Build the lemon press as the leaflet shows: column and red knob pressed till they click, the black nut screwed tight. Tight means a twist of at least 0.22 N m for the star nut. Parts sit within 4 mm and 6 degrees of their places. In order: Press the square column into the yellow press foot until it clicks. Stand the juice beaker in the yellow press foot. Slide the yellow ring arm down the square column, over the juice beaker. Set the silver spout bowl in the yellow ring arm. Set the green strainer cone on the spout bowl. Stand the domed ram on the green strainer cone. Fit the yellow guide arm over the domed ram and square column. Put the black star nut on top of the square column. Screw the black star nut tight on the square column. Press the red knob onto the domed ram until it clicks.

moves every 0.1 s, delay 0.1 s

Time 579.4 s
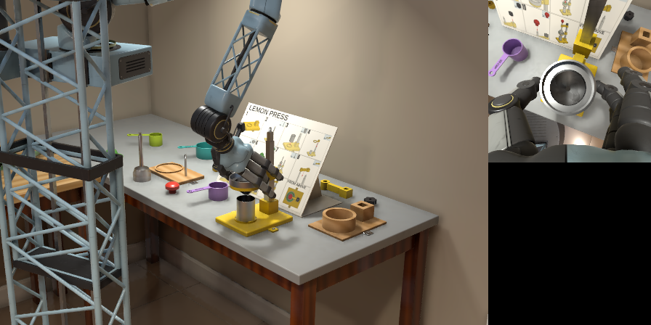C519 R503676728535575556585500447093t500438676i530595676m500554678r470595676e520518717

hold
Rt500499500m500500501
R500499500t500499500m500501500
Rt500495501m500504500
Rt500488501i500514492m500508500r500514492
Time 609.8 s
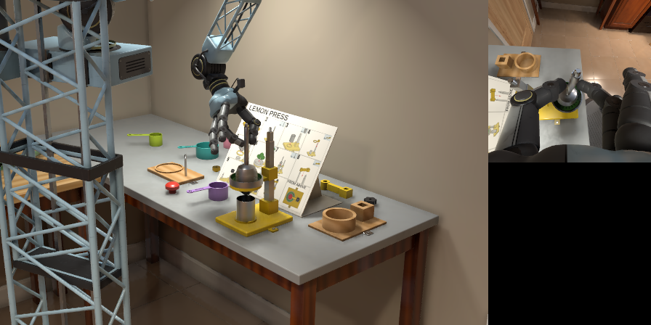C519 R504646731541564436419494442027t500476675i530608670m500527677r470608670e514503728

R498499502t500497501m500499501
R494496508i500508493r500505496
R489493515t500495500m500503500
R484489523t500492500m500507500r500505496
R482485530500500501500t500489500m500510500r500505496e493493519
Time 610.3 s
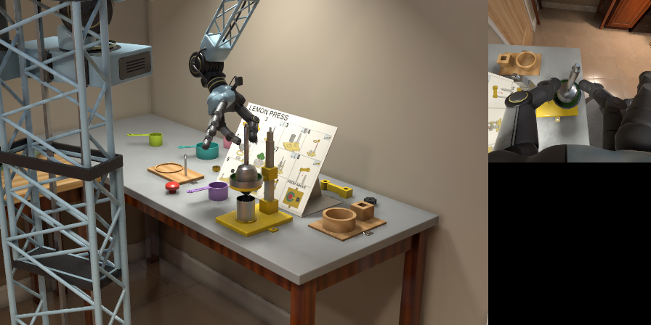C519 R501644735542564436419494442036t500470676i530623658m500529678r470619662e512502733

R486481534501500501500i500501499r500505496e492488514
R494479533502499502500e491483507
R506479527503499503500e491478496
R518480521505499503500e492476483
R533480514506499504500e493474470
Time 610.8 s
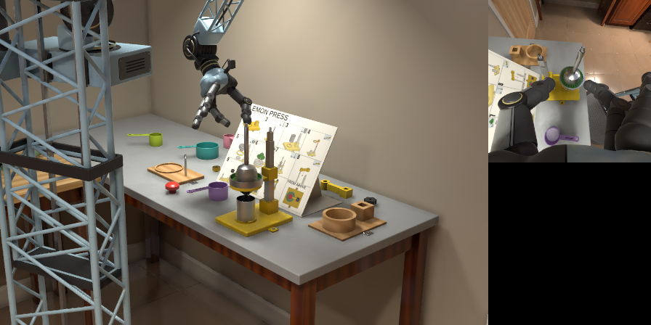C519 R497635751540567438420493441054t500461676i530624657m500537678r470624657e508495736

R543481508507499505500e493475461
R550484503507499505500e494478456
R553487500508498505500e494484456
R555489498508498506500e496488457
R554494497508499506500e499496461
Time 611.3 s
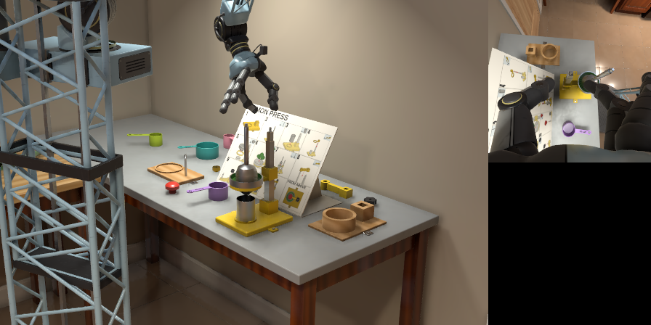C519 R523625755534579449422493438054t500460676i530624657m500537678r470625657e504483712

R551503498508499506500e504506465
R549511500509499506500
R550517502509500506500
R551520502508500505500
R552521502507499504500e515531484
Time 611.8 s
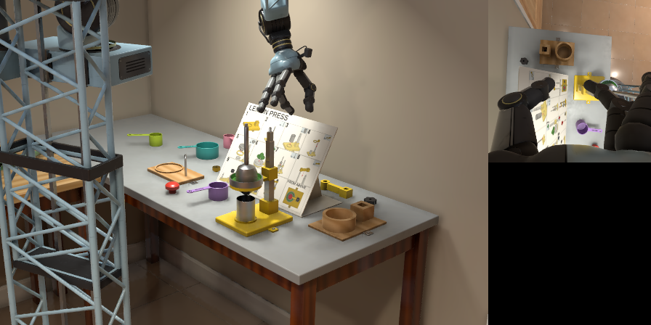C519 R550629754524589461423493437054t500460676i530624657m500538678r470625657e509491699

R552522501506497503500e515533487
R551524501505496503500e514534492
R549526503505496503500e514536496
R547528506505496503500e515541498
R546531507506496503500e515544501
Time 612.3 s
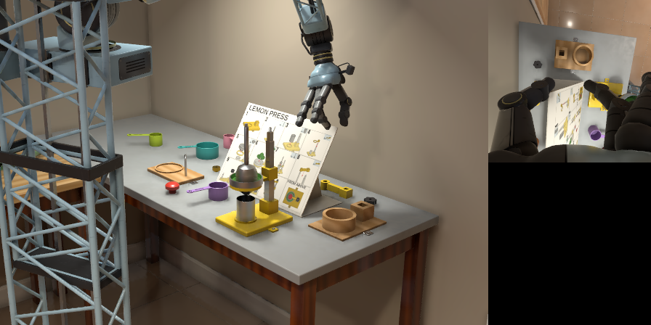C519 R575640754519593469426493433054t500460676i530624657m500538678r470625657e515506695

R544534510507496504500e514547505
R542535514507496505500e513551510
R538537518507497506500e511556513
R534539520507498506500
R527542523507499506500
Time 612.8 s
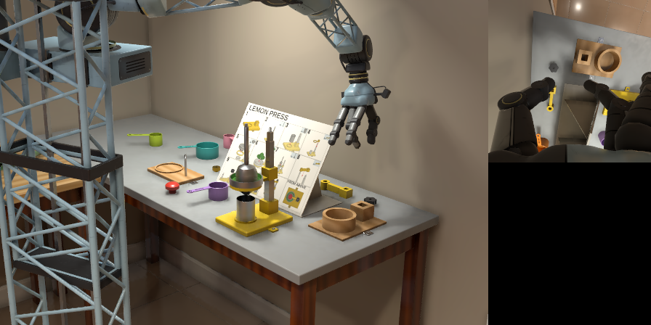C519 R598657760510598481431493428054t500460676i530624657m500538678r470625657e522532699

R517542527507500505500
R504540529506502505500
R491536529505504504500
R478534529504506503500
R472531528503507502500
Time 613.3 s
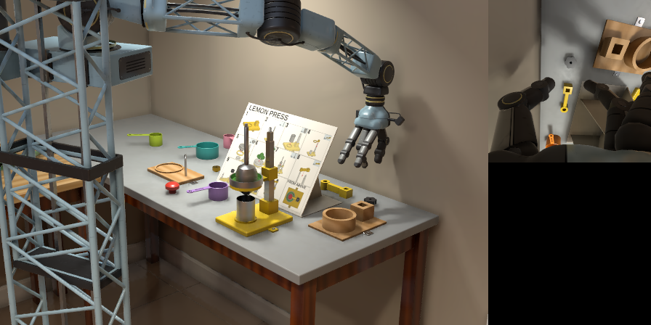C519 R603680774498600493429493430054t500460676i530624657m500538678r470625657e524561714

R471525524502507501500
R475520518502505500500
R483515511501503500500
R490511505500502500500
R496506503
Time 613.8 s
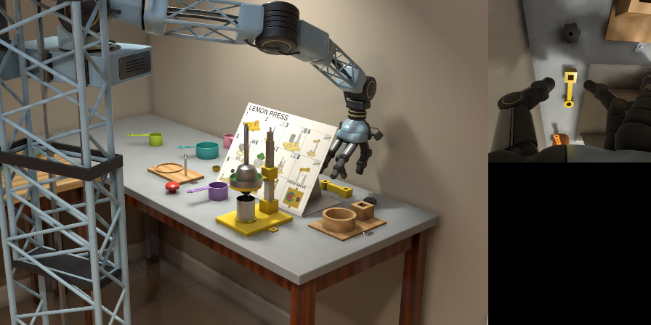C519 R591691784496600496423495437054t500460676i530624657m500538678r470625657e523564716

hold
hold
hold
hold
R500507498
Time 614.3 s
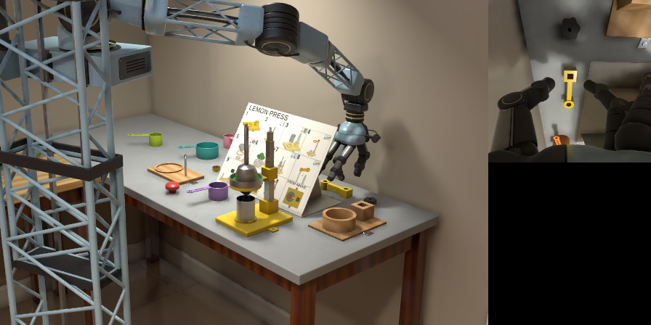C519 R591692785496600496422495437054t500460676i530624657m500538678r470625657e523565716

R500516497
R497525498
R495527501t500502500m500498500
R496523502t500505500m500495500
R497517503
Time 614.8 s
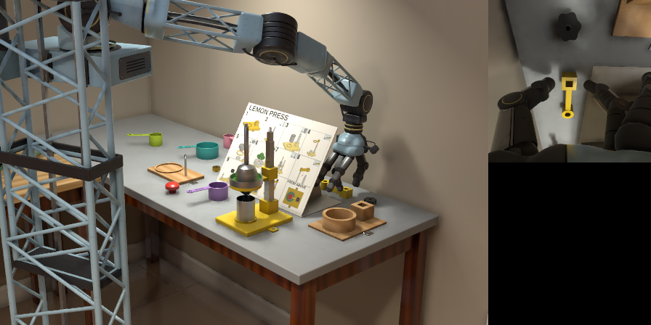C519 R589703784496600496422494437052t500461676i530624657m500536678r470625657e522573719

R499509501t500505500m500495500
Rt500505500m500496500
Rt500510498i500498502m500485496r500497502
Rt500501500i500501500m500499500r500500499
Rt500502500m500498500r500501499
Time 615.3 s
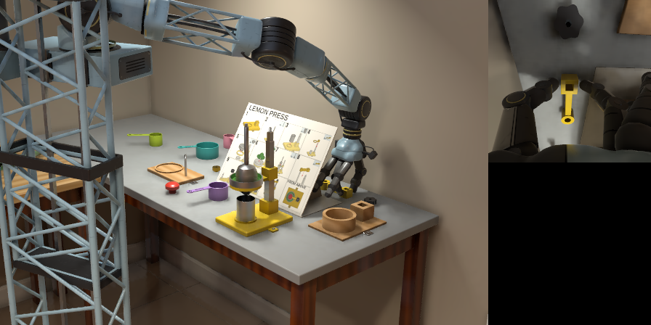C519 R589706784496600496422495437033t500469675i530624657m500526677r470623658e521574720

Rt500503501m500504502
Rt500508501
Rt500511500
Rt500504499i500499501m500496499r500499501
Rt500517493i500496503m500470489r500495504
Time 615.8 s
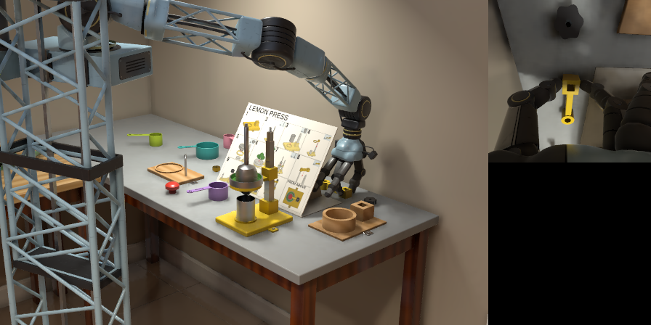C519 R589706785496600496422495437030t500476676i530625656m500529678r470625656e521574720

Rt500530484i500493506m500448472r500493506
Rt500539478i500493506m500440461r500493506
Ri500492506m500442462r500492506
Rt500539478i500492506m500441461r500492506
Ri500492506r500492506
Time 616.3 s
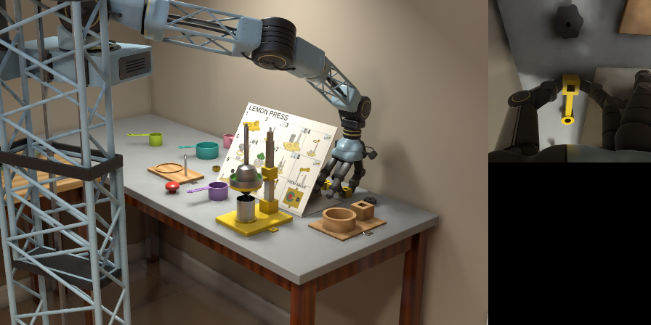C519 R589706784496600496422495437024t500477675i530616664m500525677r470616664e521574720

Ri500492505r500492505
R500499501i500492505r500492505
R500493500i500492505r500492505
R501487499500499500500i500492505r500492505
R504480495501497500500i500492504r500492505
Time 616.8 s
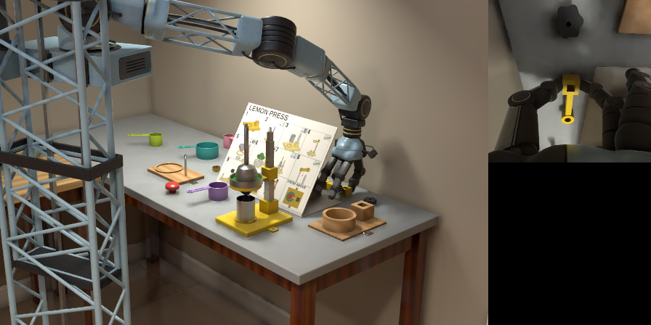C519 R589704785496600496422495437024t500478675i530605672m500525677r470605671e521574720

R508475492501496501500
R513468488500494501500
R515464485500491500500t500538479i500496501r500499500
R518458482500489500500
R520455479500488500500
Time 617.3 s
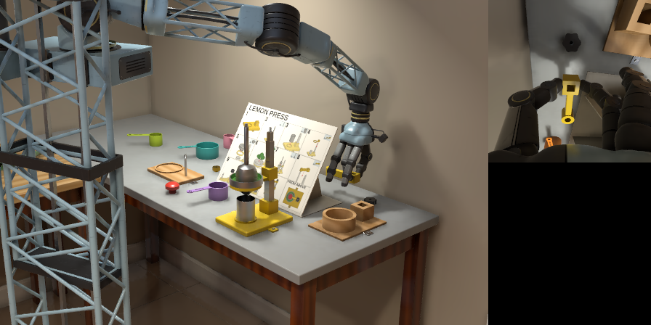C519 R595689779497600496430495428024t500477675i530596675m500525677r470598676e523564713

R521454478500488500500r500498500
R520454478500487501500
R519453477500487501500r500497501
R518453478500487500500
R515453477500486500500
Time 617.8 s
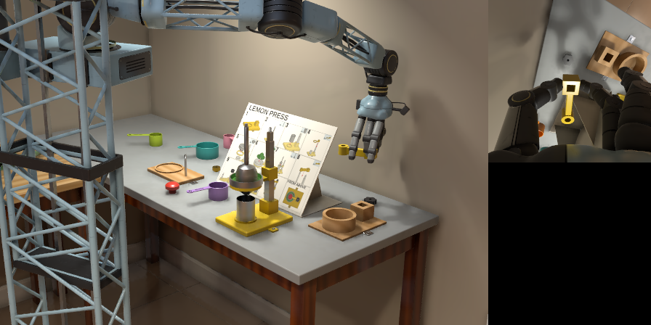C519 R606664767497600495449495414024t500477675i530594676m500525677r470595676e524551704

R513453476500485500500
R508453476500485500500
R502454477500484501500
R493460479500484501500
R484468483500485501500
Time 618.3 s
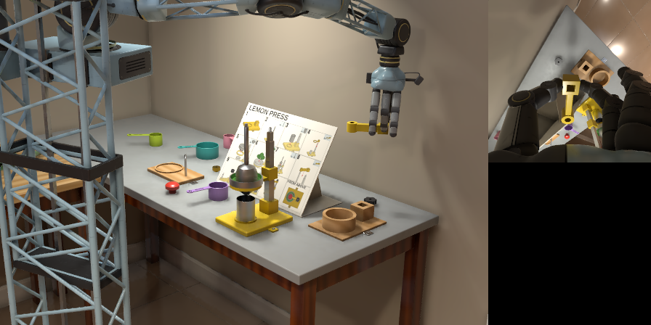C519 R609637753499600495479495402024t500477675i530594676m500525677r470594676e521534691

R471476485500486500500
R462481486500486500500
R454486487500484501500
R449490488500483502500
R446493489499483502500
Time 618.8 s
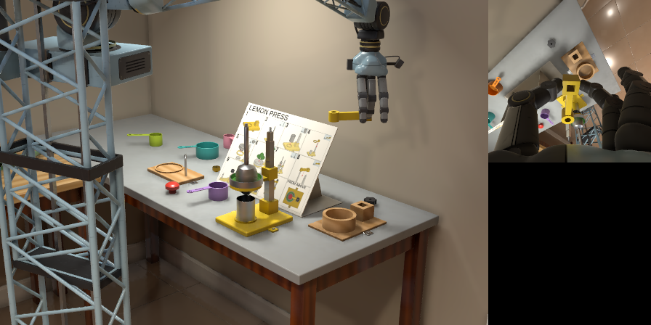C519 R589628746501600495508495400024t500477675i530594676m500525677r470594676e514518671

R445494489499483501500
R445495490500483501500e482483469
R445495490500484502500e482486470
R445496490500484502500
R446496491500484502500
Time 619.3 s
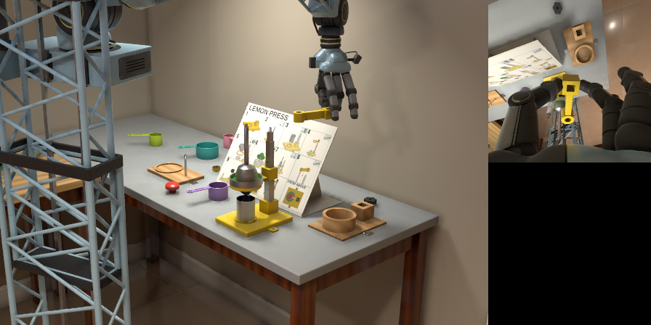C519 R560625741503600494538494408024t500477675i530594676m500525677r470594676e503507656

R447495492500484502500
R449495492500485502500
R456496493500487501500e485489484
R464497495500489501500e489494487
R474498496500492501500
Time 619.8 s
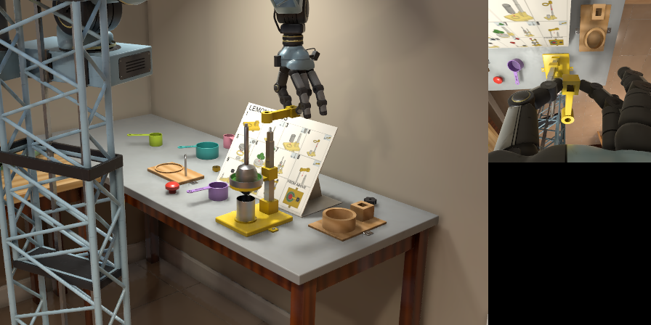C519 R535623738504600495561493421024t500477675i530594676m500525677r470594676e494500646

R482499497500495502500
R491499499
R497499500500499501500
hold
hold
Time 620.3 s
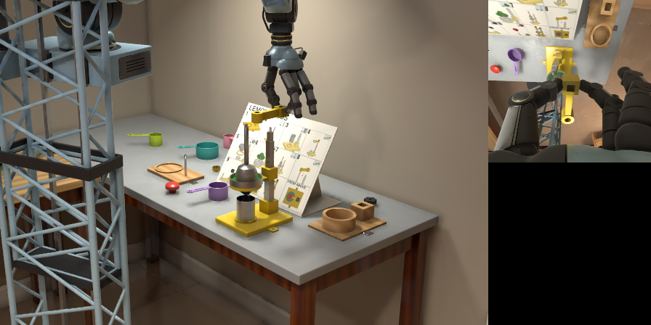C519 R530623737503600495565494424024t500477675i530594676m500525677r470594676e493499645

hold
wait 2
R495500505499500500500
R490500510
R487501514499500500500
R485502515499501501500
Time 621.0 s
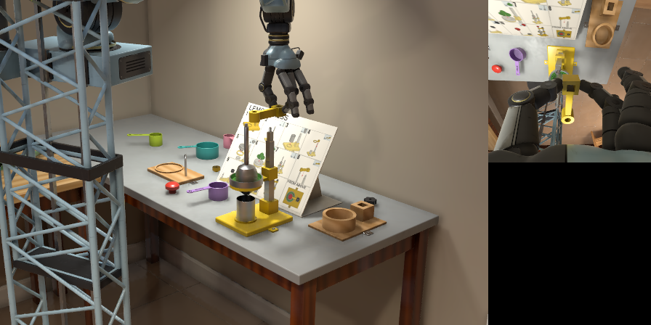C519 R528623740503600494565494424024t500478675i530594676m500525677r470594676e494498647

R487504512
R492505508e506505508
R496503504e504506504
hold
hold
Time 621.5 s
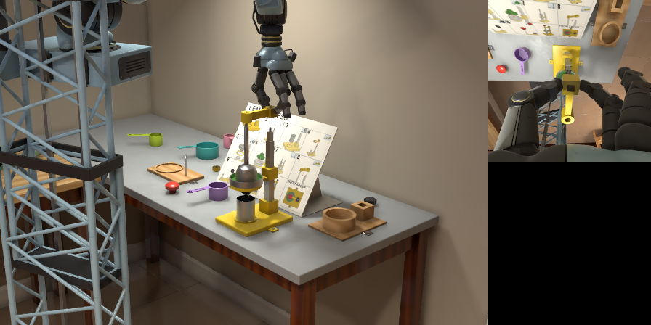C519 R523625745502600493564494424024t500477675i530594676m500525677r470594676e497499651

hold
R500501500
R500503500
R500505500
R499505500499500500500
R499505500
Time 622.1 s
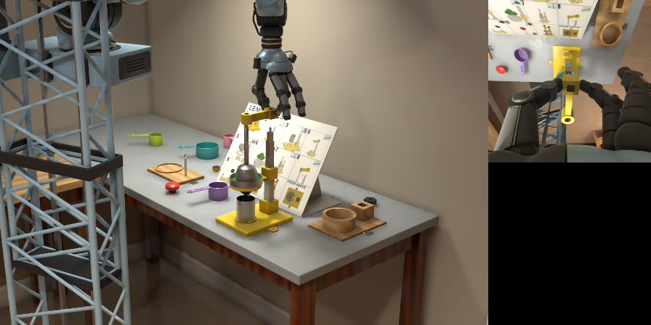C519 R523626745502600494564494424024t500477675i530594676m500525677r470594676e497500651

R500505500
R500505500
R500505500
R500505500
R500505500
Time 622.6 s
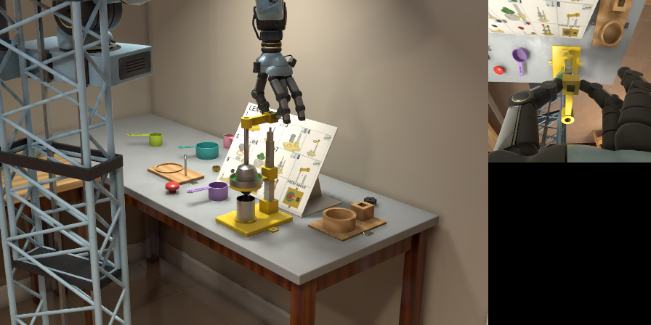C519 R523629745502600493564493424024t500477675i530594676m500525677r470594676e499501652

R500505500
R499505500
R499505500
R500506500
R500506500
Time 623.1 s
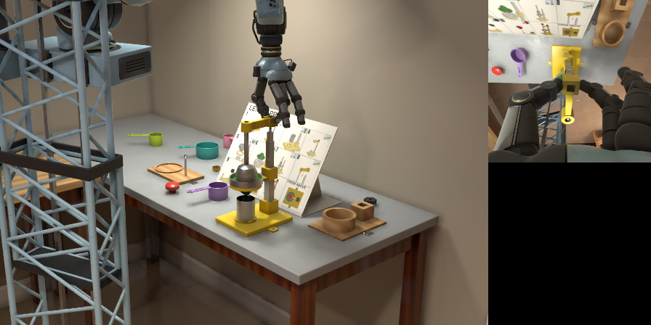C519 R523632745502600493564493424024t500478675i530594676m500525677r470594676e500503653

R500505500
R500505500
R500505500e502507498
R500504500e502506498
R500503500
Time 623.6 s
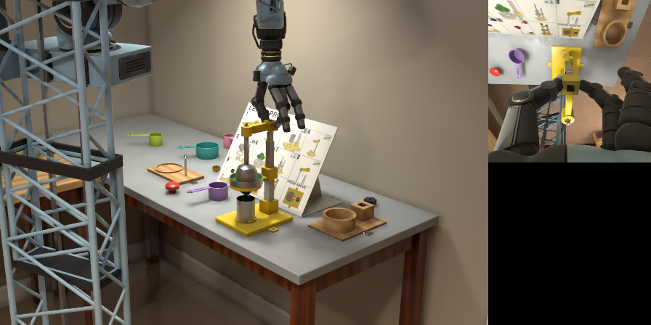C519 R523636745502600493564493424024t500478675i530594676m500525677r470594676e501506653

R500502501
R500502501
R500502500m500441460
R500503500
R500499500
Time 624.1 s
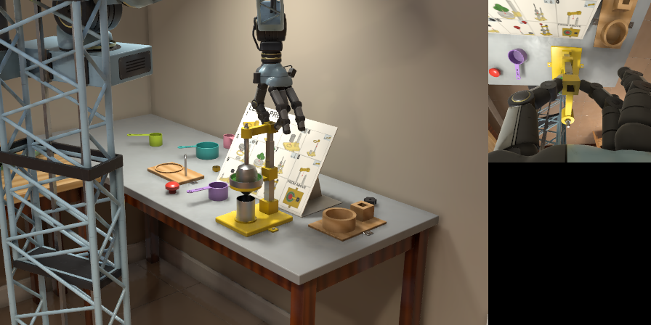C519 R523637745502600493564493424024t500478675i530594676m500525677r470594676e502507653

R500498500
hold
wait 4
R500499500
R500498500
hold
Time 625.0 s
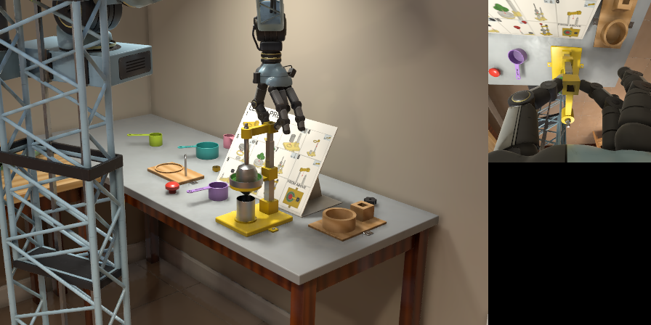C519 R523637745502600493564493424024t500477675i530594676m500525677r470594676e502507653

R500499499
R501499499
R501499499
hold
R500500499
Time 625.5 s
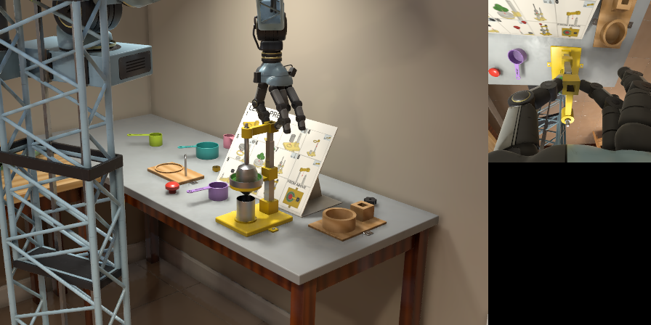C519 R524636744502600493564493424024t500477675i530594676m500525677r470594676e501506653

R501500499
hold
R501499499
hold
R500500500
hold
R500499500
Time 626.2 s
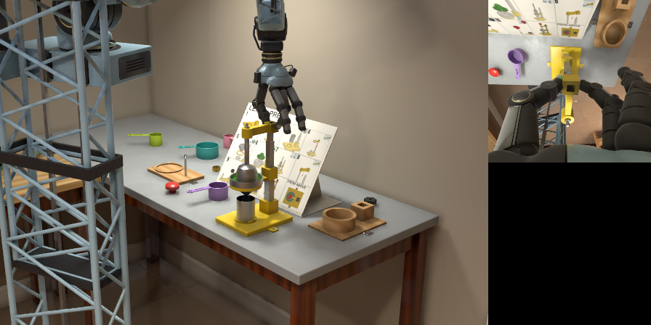C519 R524636744502600493564493424024t500477675i530594676m500525677r470594676e501506653

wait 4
R499499501
R498499502
R499499503
hold
R501500501
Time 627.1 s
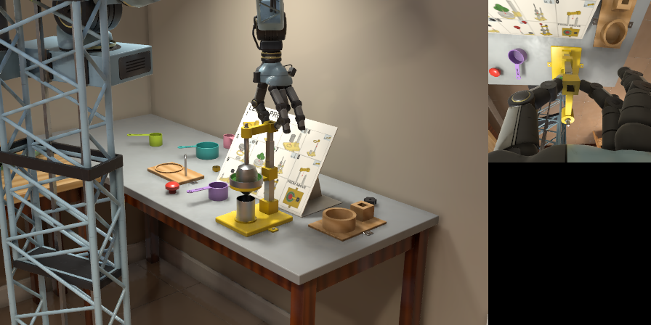C519 R523636745502600493564493424024t500477675i530594676m500525677r470594676e502506653

R501500501t500537480m500441459
hold
hold
R500499501
R501499501
hold
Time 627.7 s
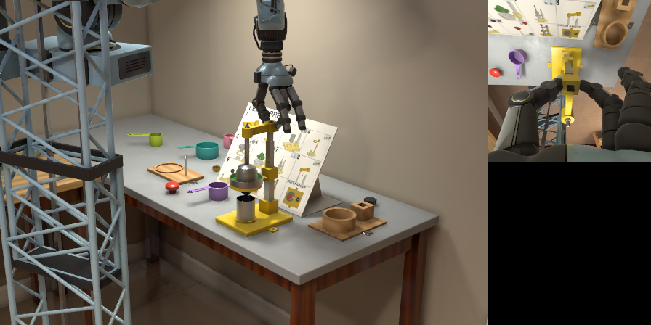C519 R524636745502600493564493424024t500477675i530594676m500525677r470594676e502506654

R501500501
R500500500
hold
hold
hold
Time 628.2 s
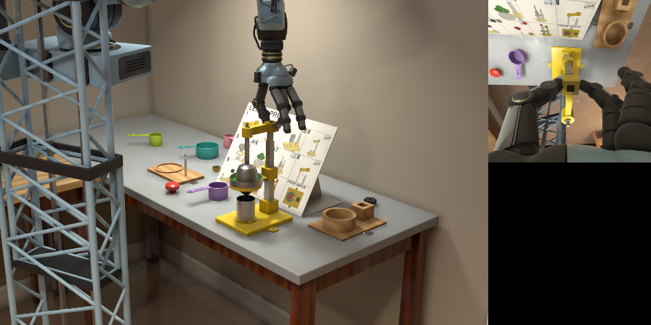C519 R524636745502600493564493424024t500477675i530594676m500525677r470594676e502506654

hold
hold
R498499499
R497499498
hold
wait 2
